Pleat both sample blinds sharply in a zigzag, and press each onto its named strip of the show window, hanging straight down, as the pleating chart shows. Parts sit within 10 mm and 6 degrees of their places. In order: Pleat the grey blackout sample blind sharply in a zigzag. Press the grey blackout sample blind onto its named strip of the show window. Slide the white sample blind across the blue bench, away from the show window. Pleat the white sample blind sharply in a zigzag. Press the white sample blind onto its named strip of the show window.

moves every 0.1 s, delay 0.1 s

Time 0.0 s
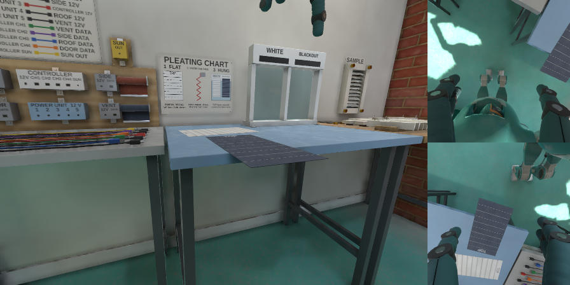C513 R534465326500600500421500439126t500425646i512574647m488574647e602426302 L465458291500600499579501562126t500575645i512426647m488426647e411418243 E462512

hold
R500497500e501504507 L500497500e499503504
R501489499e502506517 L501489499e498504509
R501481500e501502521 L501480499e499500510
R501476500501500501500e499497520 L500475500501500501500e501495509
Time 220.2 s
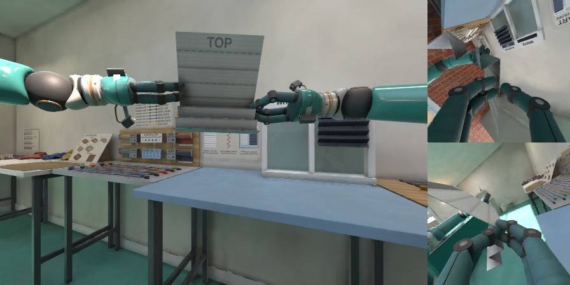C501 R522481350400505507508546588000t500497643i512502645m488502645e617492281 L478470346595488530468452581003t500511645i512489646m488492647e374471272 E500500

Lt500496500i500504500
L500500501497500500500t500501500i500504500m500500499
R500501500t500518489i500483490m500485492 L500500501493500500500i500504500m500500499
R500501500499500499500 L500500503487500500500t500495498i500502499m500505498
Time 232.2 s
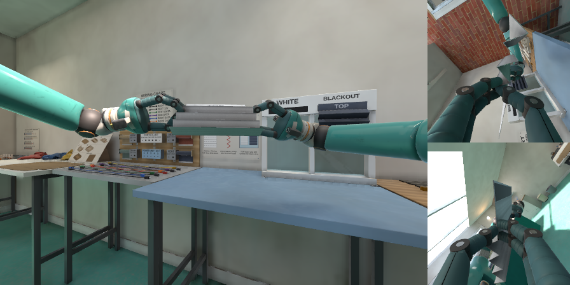C501 R522481359405478478469574560000t500492644i512504646m488505646e591497298 L479481351599487495514593533000t500503643i512498645m488498645e392463290 E500500

R500491486548501501500 L500495496483501499500
R500493487542501501500e507490500 L500495496485501500500t500479487i500517490m500518489
R500494489535501501500 L500496497487501500500t500482489i500515492m500516491
R498496492525500501500 L500497498491501500500
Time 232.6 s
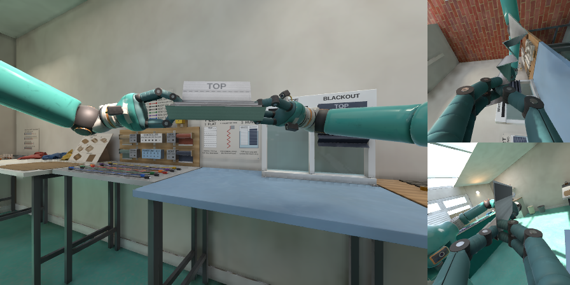C501 R523478353405493470469523592000t500492644i512504646m488505646e594492298 L479479349599485496515598511000t500503643i512498645m488498645e391460289 E500500

R495498494515499500500 L500497499495501499500
R491499497507499500500 Lt500480488i500517491m500518490
R487500499 L502500500499500500500t500478486i500519489m500521488
R487500499 Lt500475483i500521487m500523486
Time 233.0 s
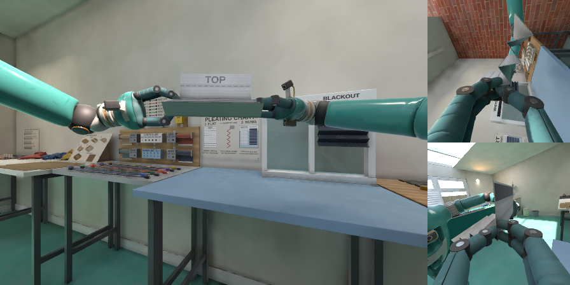C501 R521478352405497469469509595000t500492644i512504645m488504645e594491298 L478478349599484497516599506000t500502643i512499645m488497645e390460288 E500500

R488500498499499500500 Lt500474482i500522487m500525485
R489501499495499500500 Li500521487
R490501499492499500500 Lt500473481m500523486
R491501499489499500500
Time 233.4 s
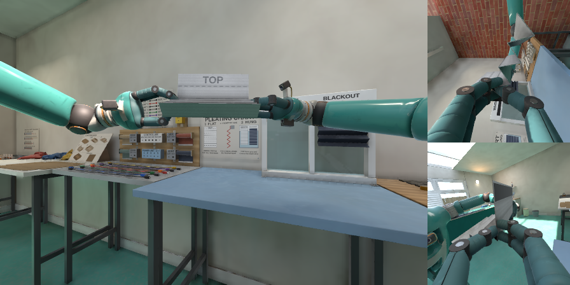C501 R520478353405495470469515594000t500492644i512504645m488504645e593492298 L477478349599484497516599506000t500501642i512499644m488498645e390460287 E500500

R492501499489498500500
R492501499492498501500
hold
hold
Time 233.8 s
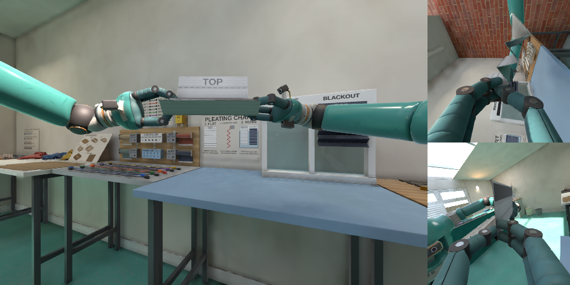C501 R520478353405492470469524592000t500492644i512504645m488504645e593493298 L477478349599484497516599505000t500501642i512498644m488498645e390460287 E500500

R492500498499499500500
R493501498t500524486i500481490m500482490 L508500499501501500500
R499501498500500500500t500509496i500493497m500493497 L508500499504501500500
R505500498t500499500i500501500m500501500 L508501499509500500500
R507500498501499500500t500498500i500502500m500502500 L507502498515500500500
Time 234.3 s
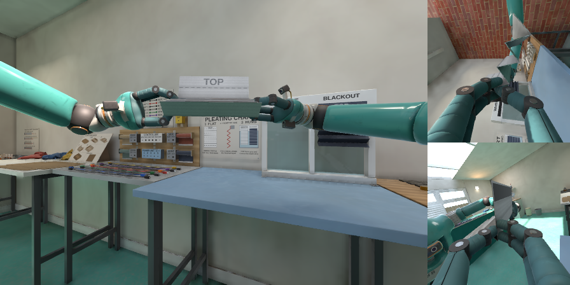C501 R521478353405492470469523592000t500490645i512504645m488505645e594493298 L478478349599484496516598511000t500501642i512498644m488498645e390461288 E500500

R505500499503499500500t500497500i500503500m500503500 L504503498519500500500
R502499500505500500500t500497500i500504500m500504500 L501503498522500500500t500476483i500520488m500522487e503500502
R501499499506501499500t500491500i500512501m500511501 L499504498523500501500t500481488i500516492m500517491
R501500497504504497500t500493500 L500503499524500501500t500482489i500515492m500516491
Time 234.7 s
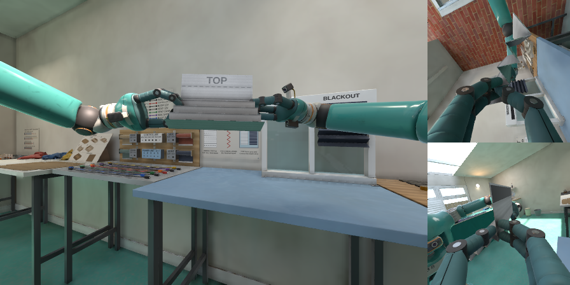C501 R522478352405496470470516594012t500483645i512512646m488512646e595492297 L479480348599487491515588545000t500501643i512498645m488497645e392462289 E500500

R500502495498509494500t500496501i500508501 L500505499523500500500
R500502494489514492500 L500504499523500500500
R500502493481518492500e542495472 L500503500523500500500
R500503494476520494500i500501500e540490470 L501503500521500500500
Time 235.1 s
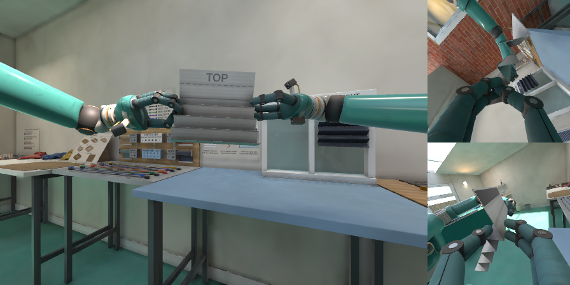C501 R522479350401503489490532594019t500481646i512517646m488517646e609492289 L479481347599491487515571569000t500502643i512498645m488497645e392464290 E500500

R500504495476519495500 L500504500519500500500
R499503496483514497500 L500502501515500500500
R499503498490509499500 L500502501510500500500
R500501500496505500500 L500501500505500500500
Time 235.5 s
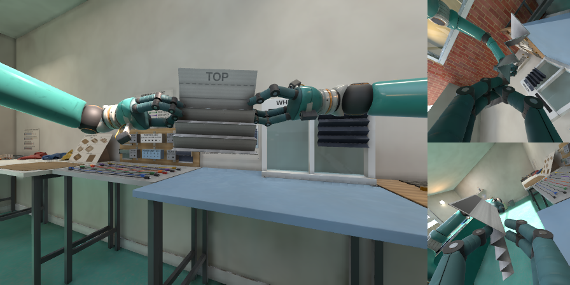C501 R522481349401507510512555582019t500481646i512518646m488518646e619488280 L479483347599494485516553583000t500502643i512498645m488497645e393465291 E500500

hold
R500500500500500500500
hold
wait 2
R500501499507499501500t500506500i500495500m500495500
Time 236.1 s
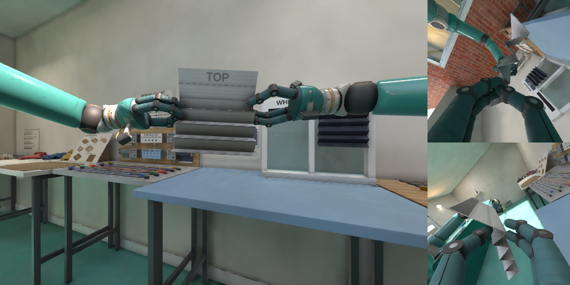C501 R522481349401508511513556582019t500481646i512518646m488518646e619488279 L479483347599494485516552584000t500502643i512498645m488497645e392465290 E500500

R501502498513499501500
R501503498512499501500t500506500
R501502498509499501500t500506500i500495500m500495500
Rt500506500i500495500m500495500
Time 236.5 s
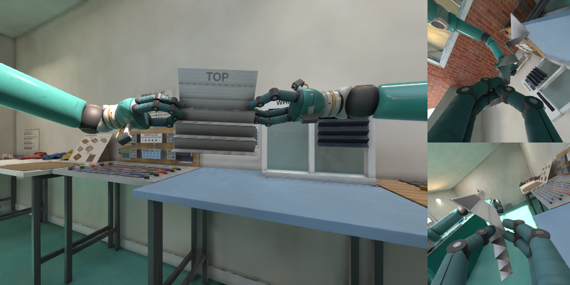C501 R522482348401504510511543589009t500487646i512513646m488514647e619492279 L479483347599494485516552584000t500502643i512498645m488497645e392465290 E500500

Rt500506500i500495500m500495500
Rt500505500i500495500m500495500
Ri500495500m500495500
Rt500506497i500496498m500495498
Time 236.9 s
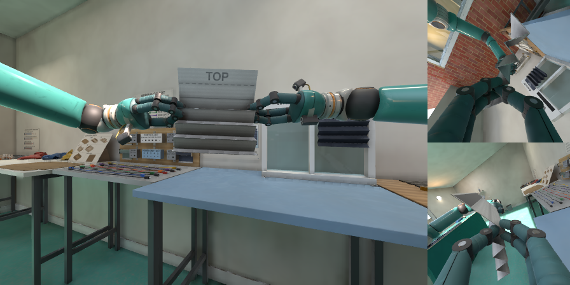C501 R522482348401504510511541590000t500494646i512508647m488508647e619492279 L479483347599494485516552584000t500502643i512498645m488497645e392465290 E500500

Rt500519489i500486493m500485493
Rt500530480i500478487m500477487
R500500500t500531478i500476486m500475486
Rt500528479i500476486m500477486
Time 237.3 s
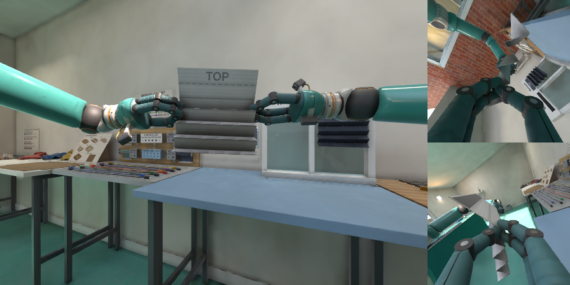C501 R522482348401504510511541590000t500499644i512504645m488504645e619492279 L479483347599494485516552584000t500502643i512498645m488497645e393465291 E500500

Rt500527480 Lt500479486i500518490m500518490
Lt500481488i500516491m500516492
Lt500486492i500512494m500512494
Lt500495497i500504498m500504498
L498500501t500501500i500499500m500499500
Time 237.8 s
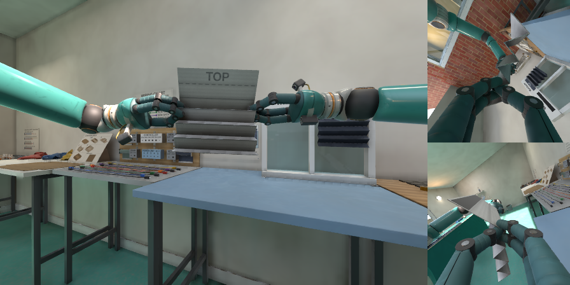C501 R522482348401504510511541590000t500499643i512504645m488504645e619492279 L479483347599494485516552584000t500502643i512498645m488497646e393465290 E500500

Lt500502500i500498500m500498500
Lt500503500i500497500m500497500
Lt500504500i500496500m500496500
Lt500516501i500485501m500485500
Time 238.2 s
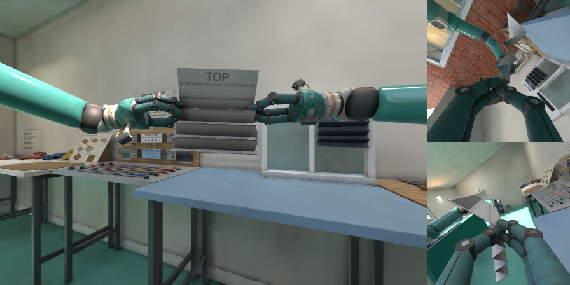C501 R522482348401504510511541590000t500499643i512504645m488504645e619492279 L479483347599494485516552584000t500505643i512495645m488494646e393465291 E500500

Lt500524502i500477501m500478500
Lt500520501i500478500m500480500
Lt500509501i500490501m500491501
Lt500501500i500499500m500499500
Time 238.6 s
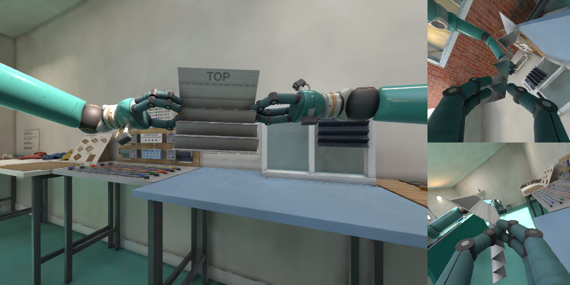C501 R522482348401504510511541590000t500500643i512504645m488504645e619492279 L479483348599494485516552584035t500526645i512475646m488475646e392465290 E500500

Lt500498500
Li500502500m500502500
Lt500499500
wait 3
L499500499
L497500499
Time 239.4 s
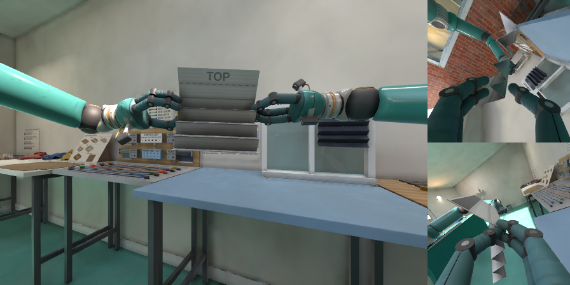C501 R522482348401504510511541590000t500500643i512504645m488504645e619492279 L479483347599494485516552584032t500525645i512476646m488476646e392465290 E500500

L492500500
L488500500501499500500
L486497500505498500500
L487493499511497501500
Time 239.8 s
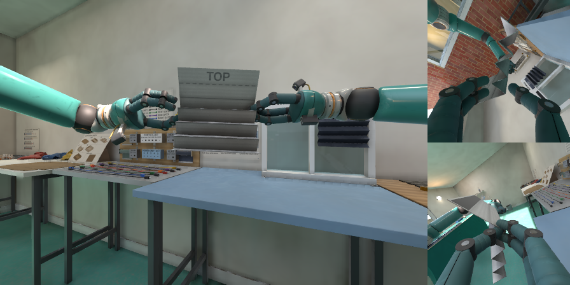C501 R522482348401504510511541590000t500500643i512504645m488504645e619492279 L474483347599495487514550586032t500525645i512476646m488476646e390465288 E500500

L491489499518495502500
L496486499524493502500e488487487
L498484500527492502500
L498485500527492502500
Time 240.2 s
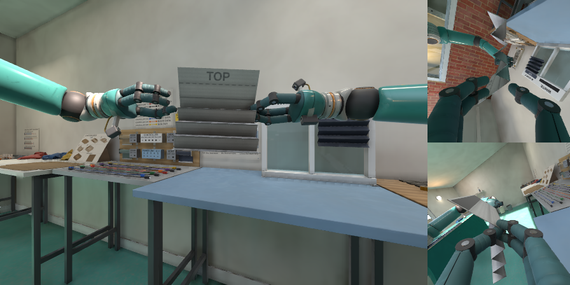C501 R522482348401504510511542590000t500500643i512504645m488504645e619492279 L472477347600501495505519598032t500525645i512476646m488476646e385460283 E500500

L498488500521494502500
L498493500514496501500
L500496500507498500500
Rt500526481i500476485 L500499500502499500500
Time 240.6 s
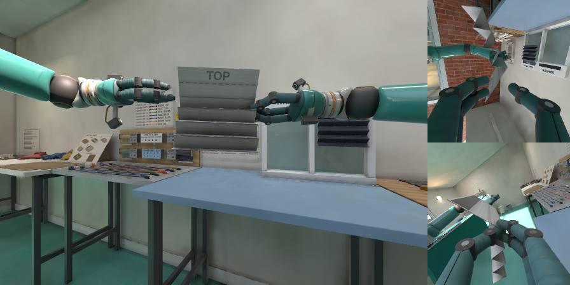C501 R522481348401504510511541590000t500500643i512504645m488504645e619492279 L471473348600503502498496600032t500525645i512476646m488476646e382459279 E500500

L500500500
hold
hold
L503498498512493498500t500496500i500504500m500505500
L507495495525486497500
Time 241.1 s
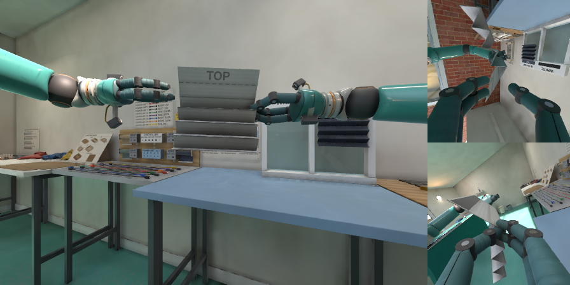C501 R522481348401504510511541590000t500499643i512504645m488504645e619492279 L471473348600502504496494600032t500525645i512476646m488476646e380459278 E500500

L508493493531483496500t500496500i500504500
L508494494532482496500t500496500i500504500m500505500e486513485
L511498497522488498500t500496500i500504500m500505500e494510493
L513499499t500496500i500504500
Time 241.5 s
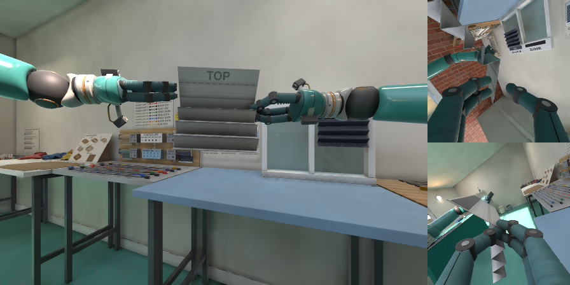C501 R522481348401504510511541590000t500499643i512504645m488504645e619492279 L475471346596490527472454584021t500520645i512481646m488482646e375464272 E500500

L511500501t500496500i500504500m500505500
L507500500t500496500i500504500m500505500
L503500500t500496500i500504500m500505500
Lt500496500i500504500m500505500
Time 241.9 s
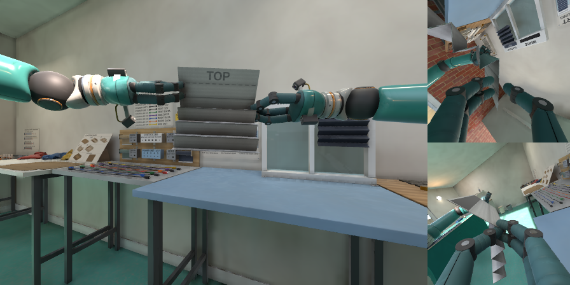C501 R522482348401504510511542590000t500499643i512504645m488504645e619492279 L479470346596489527471451582011t500515645i512485646m488488647e376465273 E500500

Lt500496500i500505500m500505500
Lt500496500i500505500m500505500
Lt500496500i500505500m500505500
Lt500496500i500505500
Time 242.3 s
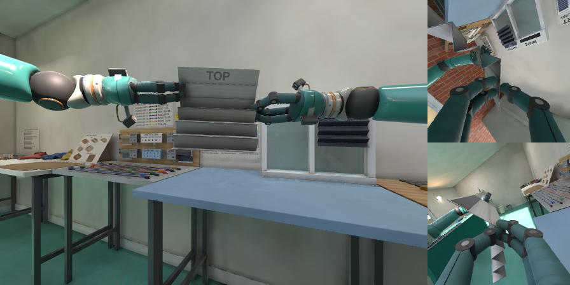C501 R522481348401504510511541590000t500499643i512504645m488504645e619492279 L479470346596489527471451582002t500510645i512490646m488493647e376465273 E500500

L500500500497499500500t500501500i500505500m500500499
R500501500 L500500501493499500500t500489495i500508497m500509496
L500500503486500499500t500477487i500516491m500519490
R500502501 L500500505480500499500t500467477i500523485m500527484
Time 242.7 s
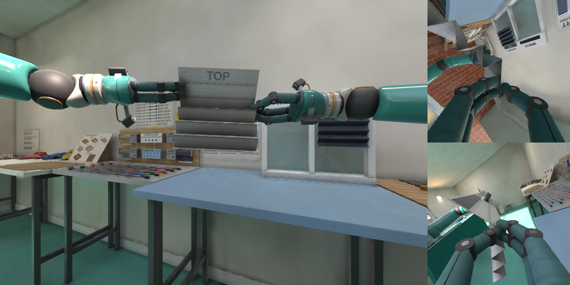C501 R522482348401504510511541590000t500499643i512504645m488504645e619492279 L479470346595491529470457585000t500509645i512494647m488494646e376463273 E500500

R500503502 L500501507472499500500t500469478
R500503502500500499500 L499502508466499500500t500469478i500523486
R500503502 L499503509460499500500t500469479i500523487
R500503503499500499500 L500504510456499499500e514469505
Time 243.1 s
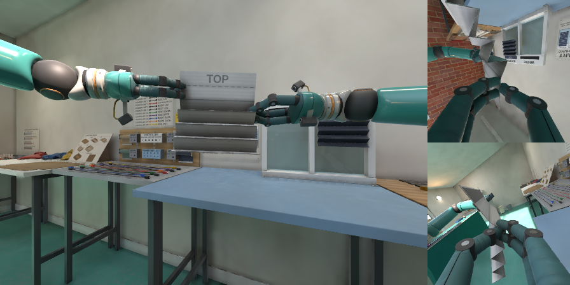C501 R522483349401504510511542590000t500499643i512504645m488503645e618492279 L479471349595504530470498595000t500508644i512495645m488495646e379455274 E500500

R500504503 L500505511452498499500
R500504503499500499500 L500507511449498500500
R500504503 L499510511448499500500
R500504503500500499500 L499511510449499500500
